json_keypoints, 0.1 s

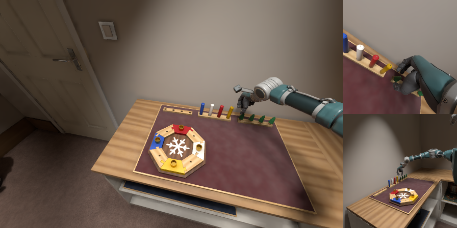R 690 -347 128, -1 1 -100, 99 -17 -1, 34, tips 15 23 124, 24 71 125, 6 71 125, -10 40 66, -22 39 60. Base. Camera 136 0 612, 72 4 -70, 5 -100 0
{"arm": {"points": [691.7, -348.0, 247.6, 663.9, -342.6, 127.9, 716.9, -351.6, 127.3], "thumb": [15.0, 22.6, 124.5], "index": [23.5, 71.1, 125.1], "middle": [6.4, 71.4, 125.5], "ring": [-9.6, 40.2, 66.0], "little": [-21.6, 38.9, 59.7]}, "base": [0.0, 0.0, 0.000]}

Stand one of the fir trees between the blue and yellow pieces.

{"arm": {"points": [706.8, -376.5, 228.0, 679.6, -371.7, 108.2, 732.7, -380.8, 107.9], "thumb": [15.1, 22.4, 124.7], "index": [23.4, 71.3, 125.5], "middle": [6.4, 71.3, 125.5], "ring": [-9.5, 40.2, 65.2], "little": [-21.5, 38.9, 59.8]}, "base": [0.0, 0.1, 0.000]}
